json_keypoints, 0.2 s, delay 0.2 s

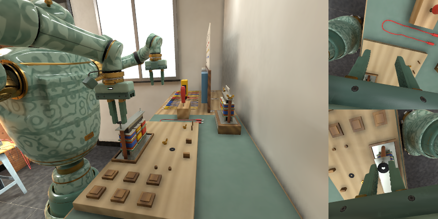R 402 -128 177, 0 0 -100, -100 -1 0, 21. L 419 290 238, 1 -1 -100, 100 1 1, 48. Base. Camera 665 -562 348, -24 93 -29, 97 23 -7
{"right": {"points": [401.4, -127.8, 297.4, 422.1, -127.9, 177.5, 381.1, -128.1, 177.4]}, "left": {"points": [418.1, 290.6, 357.9, 453.0, 290.0, 238.1, 384.8, 289.2, 237.7]}, "base": [0.0, 0.0, 0.000]}

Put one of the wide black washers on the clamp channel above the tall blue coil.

{"right": {"points": [401.7, -128.0, 293.1, 419.7, -128.1, 173.1, 384.1, -128.3, 173.1]}, "left": {"points": [418.2, 290.7, 357.9, 453.0, 290.1, 238.1, 384.8, 289.3, 237.7]}, "base": [0.0, -0.1, 0.000]}
